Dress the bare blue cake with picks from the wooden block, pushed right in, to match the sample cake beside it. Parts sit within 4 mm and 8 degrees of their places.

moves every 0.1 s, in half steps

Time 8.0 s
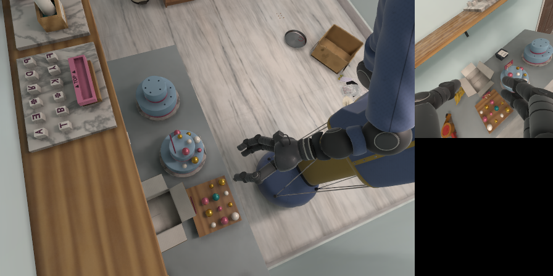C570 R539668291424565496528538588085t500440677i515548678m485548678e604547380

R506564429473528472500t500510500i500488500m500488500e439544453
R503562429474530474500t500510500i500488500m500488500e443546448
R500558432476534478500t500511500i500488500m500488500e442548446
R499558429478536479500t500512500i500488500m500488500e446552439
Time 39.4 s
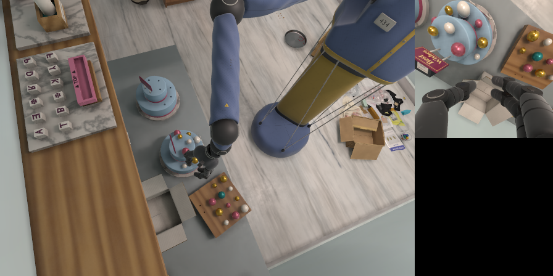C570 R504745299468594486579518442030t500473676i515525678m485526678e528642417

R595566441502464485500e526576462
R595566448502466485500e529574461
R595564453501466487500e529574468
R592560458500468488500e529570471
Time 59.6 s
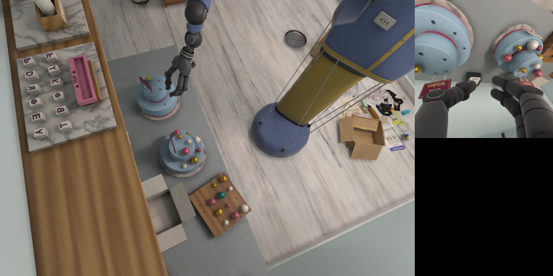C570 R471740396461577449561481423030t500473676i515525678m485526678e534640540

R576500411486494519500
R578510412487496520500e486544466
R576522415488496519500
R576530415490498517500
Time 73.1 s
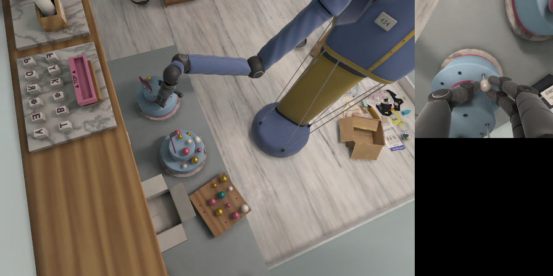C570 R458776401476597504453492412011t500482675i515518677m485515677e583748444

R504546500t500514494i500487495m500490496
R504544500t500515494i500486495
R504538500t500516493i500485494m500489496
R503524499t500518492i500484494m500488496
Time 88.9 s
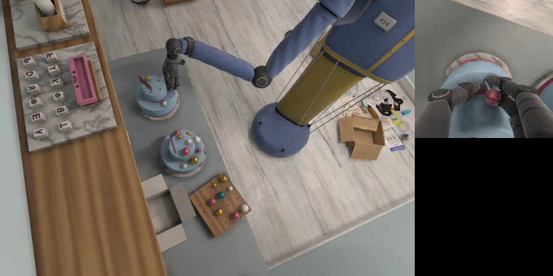C570 R463783430486597480554491416015t500480677i515519679m485517678e591748428

hold
Rt500497501i500502501
R504494500t500498501i500501501
R502488501t500499501i500500501
R500482500i500498499
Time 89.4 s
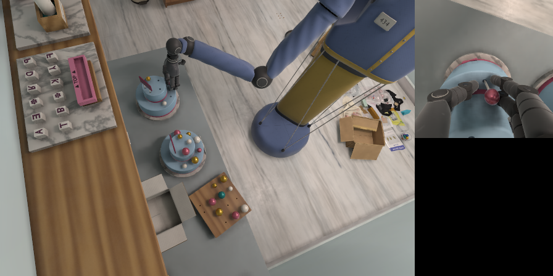C570 R463782430486597480554490416020t500477678i515522680m485517678e591747427

R502478501t500503499i500495498
Rt500504498
Ri500497499
hold
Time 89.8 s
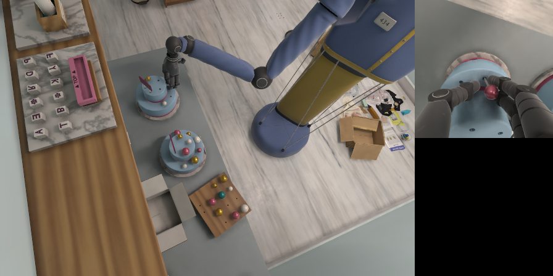C570 R463780430485597480554491416014t500481677i515518679m485517678e590747426

R502496501t500501500
Rt500497500i500503499m500504500
R502492501t500494500i500506499m500506500
R502486501i500505500
R506482499
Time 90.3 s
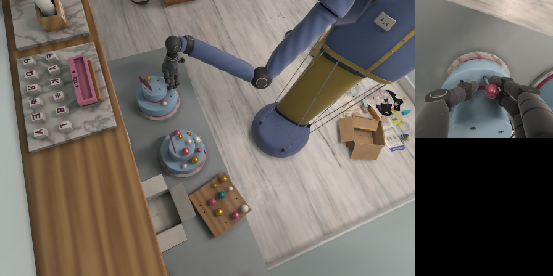C570 R463779430486597480554490416021t500477676i515521678m485521678e590746425

R509482496
R509482496i500501500m500501500
R508482498
R504484500
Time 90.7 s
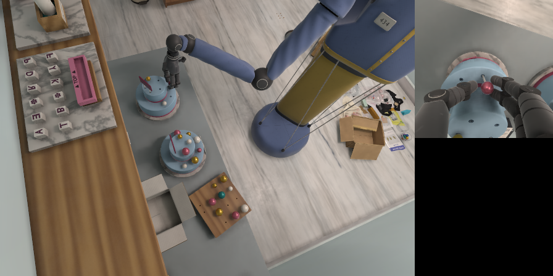C570 R464776430485597480554491416025t500475676i515523678m485523678e590745423

R503486502
R501488503
R500490504
R501492503
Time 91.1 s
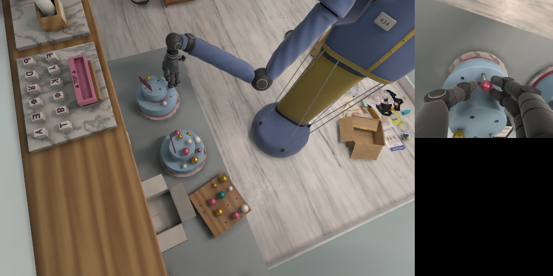C570 R463774430486597480554491416025t500475676i515523678m485523678e589744422

R502492501
hold
R502496501
hold
hold
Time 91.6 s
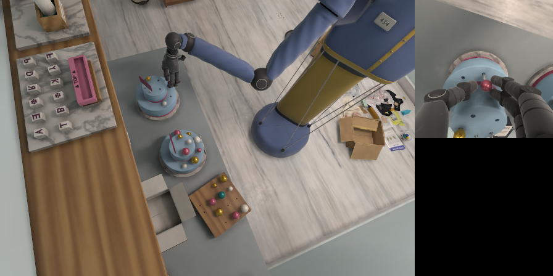C570 R463774431486597480554490416025t500475676i515523678m485523678e589744422

Rt500503500i500497500m500497500
R503496499t500504500i500495500m500495500
Rt500504500
Rt500501500i500499500m500499500
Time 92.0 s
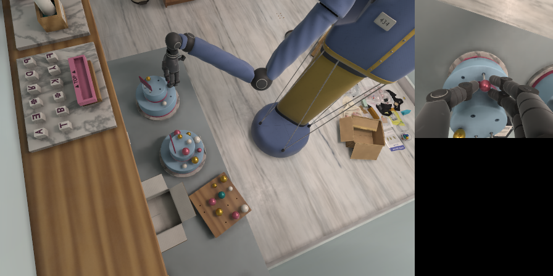C570 R463774430486597480554491416018t500479676i515520678m485519678e589744422

R504496500t500510496i500493497m500493497
Rt500518493i500486495m500487495
Rt500519492i500485494m500486495
Rt500520491i500483493m500485494
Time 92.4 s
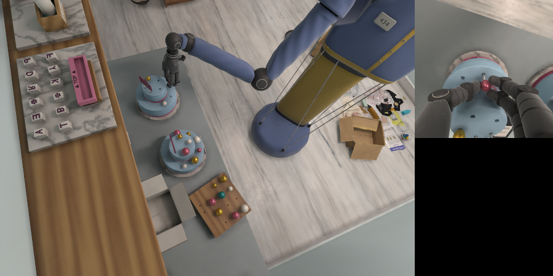C570 R463774430486597480554490416012t500483675i515518677m485516677e589744422

Ri500483493
Ri500482493m500486495
hold
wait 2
R503496499
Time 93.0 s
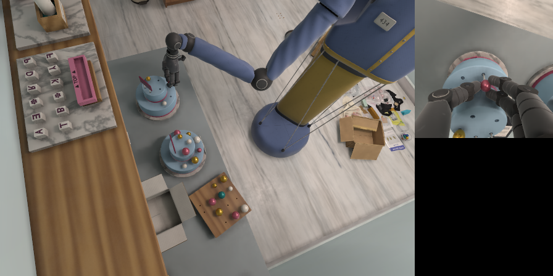C570 R463774430486597480554490416011t500483675i515518677m485514676e589744422

R503500499
R503506502
R503512502
R503516499t500521490i500481492m500486494
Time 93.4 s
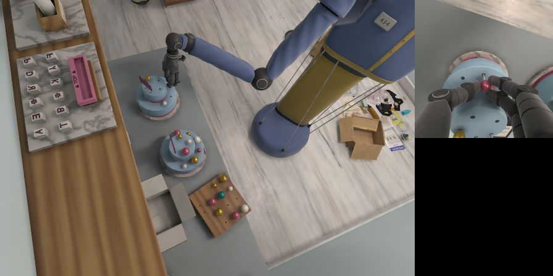C570 R463774430485597480554491416010t500483675i515518677m485514676e590745423

R503520499
R502524501t500521490i500480492m500485494
R503526502t500522490i500479492m500484494
R504526500t500523489i500478491
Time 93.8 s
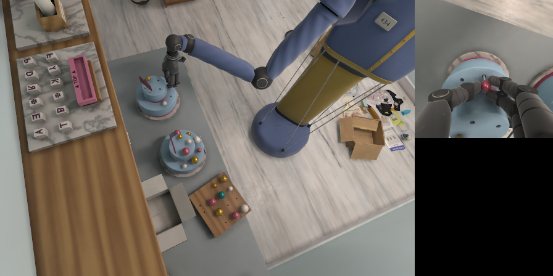C570 R463777430485597480554490416009t500484674i515517677m485514676e590746425

R504526500
R504524500
R504524500
R504530500
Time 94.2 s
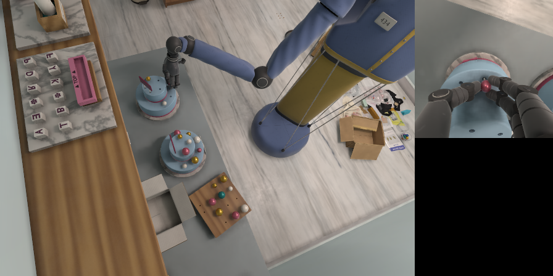C570 R463780430485597480553490416009t500484674i515517677m485514676e591747427

R504534500
R504528500
R506516501
R504506500i500480493m500483493
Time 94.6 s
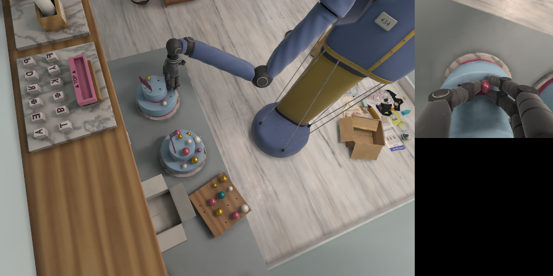C570 R463783430485597479553490416009t500484674i515517676m485514676e591748429

R504496500
R504494500
hold
hold
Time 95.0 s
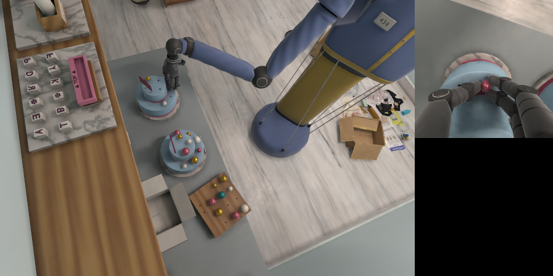C570 R463783430486597480554490416009t500484675i515517677m485514676e591748428

Rt500521490i500481493m500485494
Rt500517492i500485494m500488495
Rt500507497i500494498m500495498
R504496500t500499500i500501500m500501500
Rt500498500i500502500m500502500
Rt500498500i500503500m500503500
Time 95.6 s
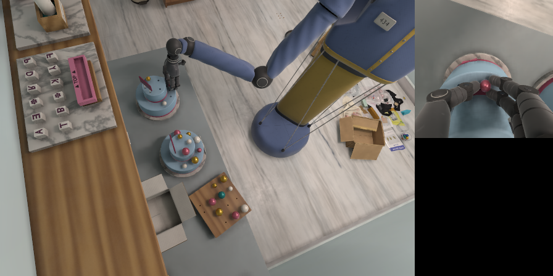C570 R463783430486597480553490416015t500480675i515520678m485516677e592748428

Rt500497500i500503500m500504500
R503498502t500488500i500512500m500514500
Rt500483501i500514500m500519501
Rt500482501i500510500m500514501
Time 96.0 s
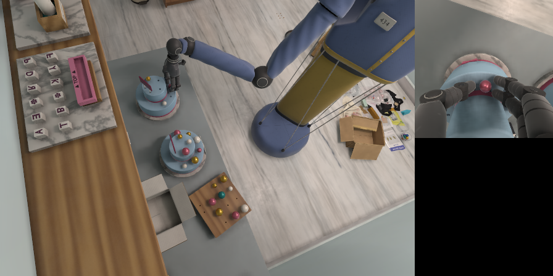C570 R463783430485597480554491416035t500471675i515529678m485528677e592748428

Rt500486501m500506500
Rt500489501m500501500
hold
R502498501t500495502
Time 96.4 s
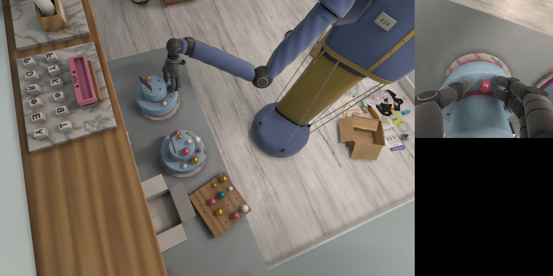C570 R463783430485597480554491416051t500460675i515534678m485534677e592748428

R503484502t500497502e486490492
R506466501t500498502
R510452495497504501500t500505500
R519448484497510501500t500507499
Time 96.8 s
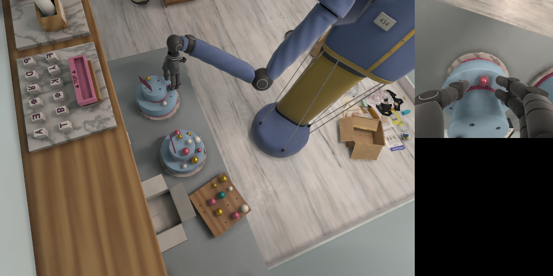C570 R464776430485597479552490415051t500460677i515534678m485534677e591746423

R533448466493520503500t500506499
R541446452491528504500
R546450441488534504500
R548458438486536503500t500501500
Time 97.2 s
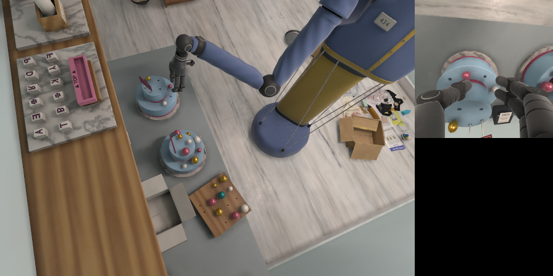C570 R471767421478595477536486408047t500464677i515534678m485534678e600746414

R549468436486536503500
R548474438485534505500
R549480439483534504500
R549480439483534504500e563526508
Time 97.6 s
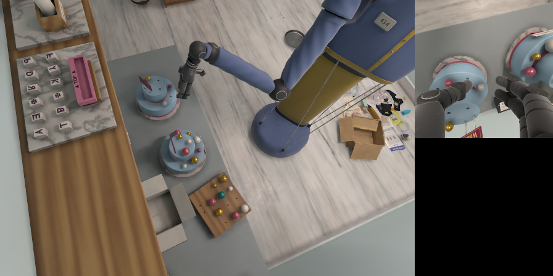C570 R481761408470592474511476404047t500465677i515534678m485534678e615752412

R548482440483534504500
R550486442482534503500
R551488444480534502500
R551488444480534502500
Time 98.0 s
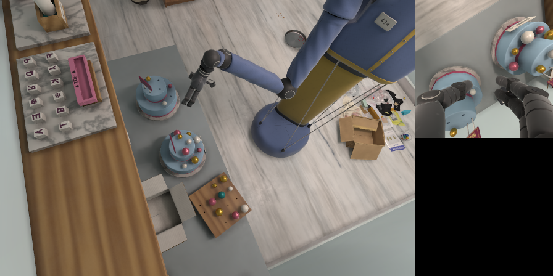C570 R492758394460587472484463408047t500465677i515534678m485534678e628759419

R551490447480534502500
R552492450480532502500
R555494452478530501500
R556496455476530501500
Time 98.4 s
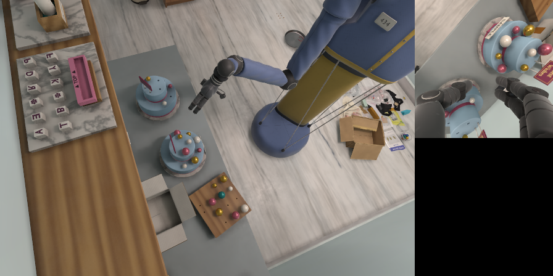C570 R504757383453583471463451421047t500465677i515534678m485534678e636767439

R558498456474530500500
R558500456474530500500
R556502455473528498500
R553504455473526498500
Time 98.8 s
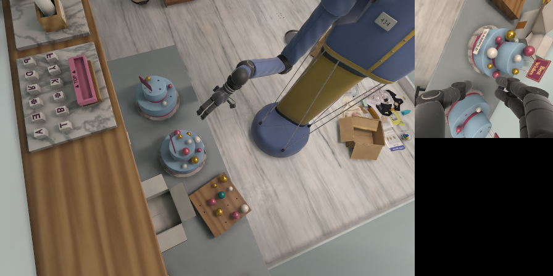C570 R514757375447579469448441438047t500465677i515534678m485534678e633770469

R553504453472524497500
R552506454472522497500
R555508449470522496500
R554508446470522496500e429466574
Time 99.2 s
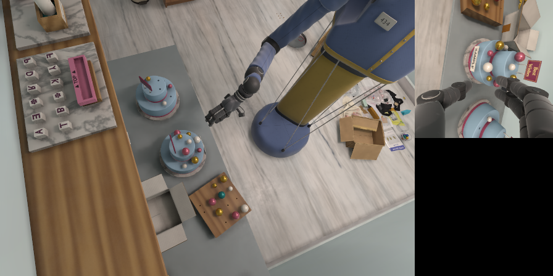C570 R527760364442573463436432465047t500465677i515534678m485534678e615764496

R552510445469520493500e444472541
R557512441466520491500e452476520
R557512441467518489500e468486506
R557514441467516489500e512510481
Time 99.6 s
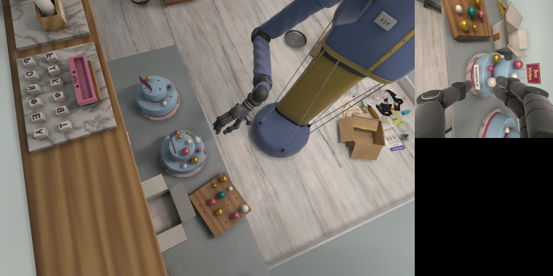C570 R538763352442568455427432491047t500465677i515534678m485534678e598755504

R556516436466514486500e554532462
R555518433467512485500e587546455
R549522432467510485500
R544526428467510482500
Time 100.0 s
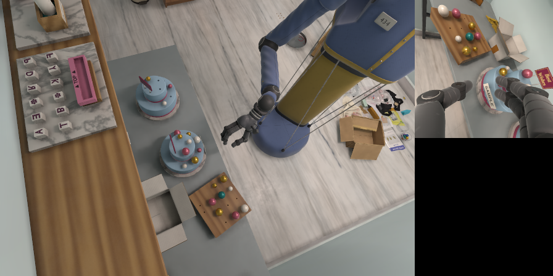C570 R547767340444563446421440511047t500465677i515534678m485534678e611762495

R535530423468508480500
R524534419469506478500e604532435
R510538415469502478500e582524431
R498542412470500477500e565516425
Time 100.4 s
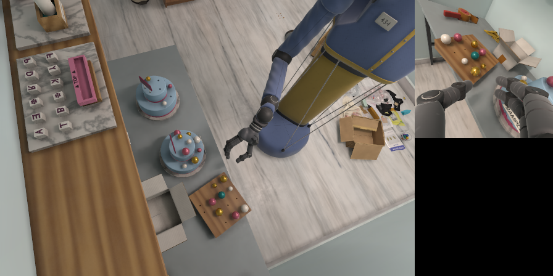C570 R552774322451558435413458527047t500465677i515534678m485534678e633770480

R487542422474498477500e541510426
R479538431479496477500e517502431
R477532450486496484500
R477522465
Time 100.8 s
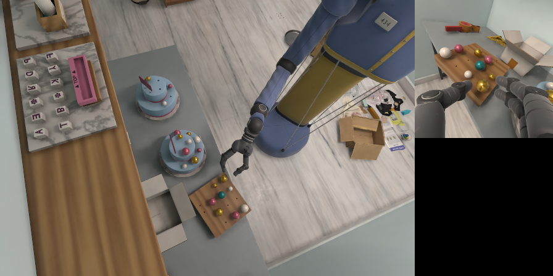C570 R548783305461555426408477531047t500465677i515534678m485534678e639771466

R485512482498498499500
R494500494
hold
hold
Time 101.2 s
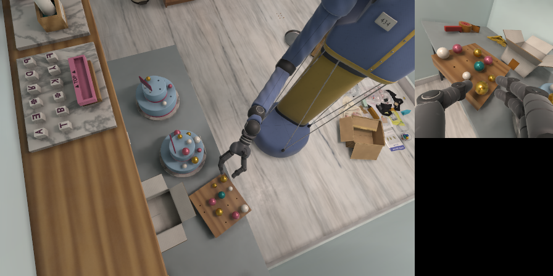C570 R547784304462554425408477530047t500465677i515534678m485534678e637770464

R496514495
R492530490
R491538485
R493534484
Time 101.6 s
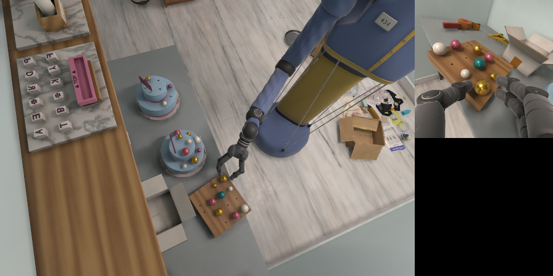C570 R545791301462554425408477530047t500465677i515534678m485534678e637770462

R494528487
R497520489
R500514493
R500508496
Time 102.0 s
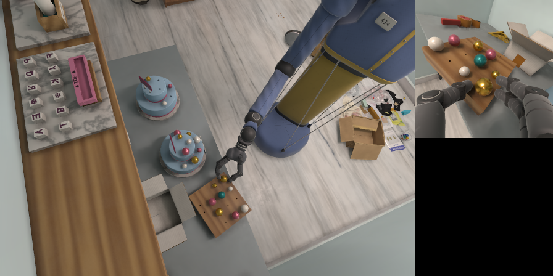C570 R544796299462554425408477530047t500465677i515534678m485534678e636770460

hold
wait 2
Rt500505500i500496500m500496500
hold
Rt500505500i500496500
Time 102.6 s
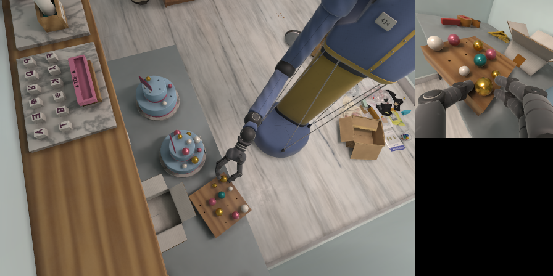C570 R544796299462554425408477530041t500468677i515531678m485532677e636770460

Rt500505500i500496500m500496500
Rt500505500i500496500
Rt500505500i500496500m500496500
Rt500499500i500496501m500496501
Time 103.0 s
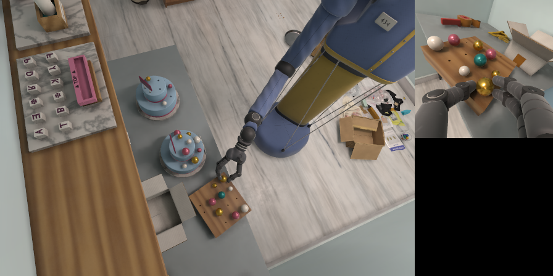C570 R544796299462554425408477530032t500473677i515527678m485529678e636770460

Rt500499500i500496501m500501501
Rt500508498i500497499m500496499
Rt500522492i500488495m500487495
Rt500526490i500484494m500483494
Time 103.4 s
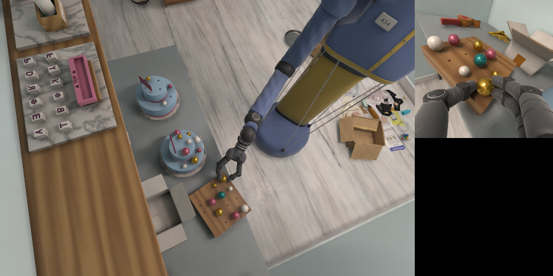C570 R544796299462554425408477530030t500473677i515525678m485527678e636770460

Ri500484494m500483494
R502486501i500484494m500482494
R502466501t500525489i500481493m500480493e489498498
R502446501t500527487i500480492m500477492e488498497
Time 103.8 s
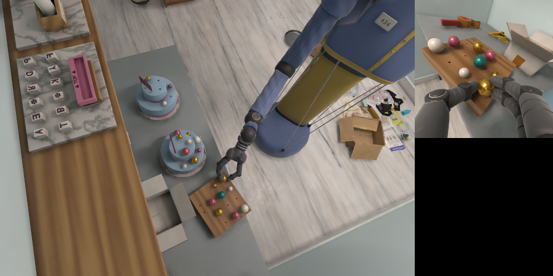C570 R544795299462554425408477530025t500477676i515523677m485526677e635770460

R502434501i500480493e489498491
R503430507500502500500t500527488i500480493e495498492
R504432517500504500500
R500436535500508500500
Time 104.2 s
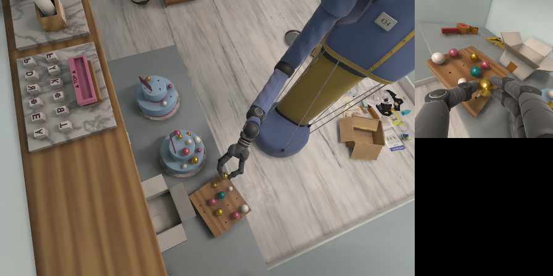C570 R544780301461554426408477532023t500479675i515522677m485526677e635770459

R492436559500514500500t500528487i500479492m500475491
R482438578500518500500t500529486i500477491m500474490
R475446590500520500500e505504545
R466460594500522500500e502502550
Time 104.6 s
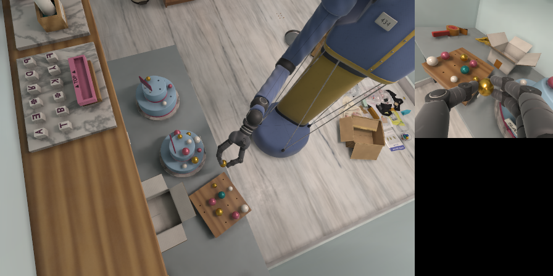C570 R541769313454555430411477540023t500479675i515522677m485526677e637771467

R459470597499524502500e502502550
R452480597499526502500e500500549
R449488598500528500500e497498547
R449492595500530500500e493496542
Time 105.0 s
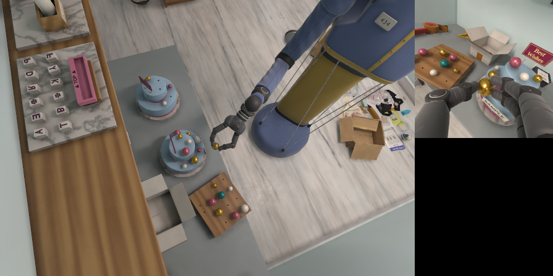C570 R529763336442554440421478557023t500479675i515522677m485526677e638771477

R449492595500532500500e489496538
R448490597501532503500
R448488597501534503500
R450486596502534501500e473496517
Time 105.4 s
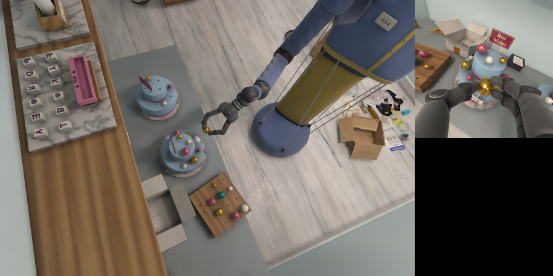C570 R519762354431554452433478571023t500479675i515522677m485526677e636770485

R450480596502536501500e467494508
R450478596502536501500e463494496
R450478596502536501500e463494484
R447480594502538501500e460494473
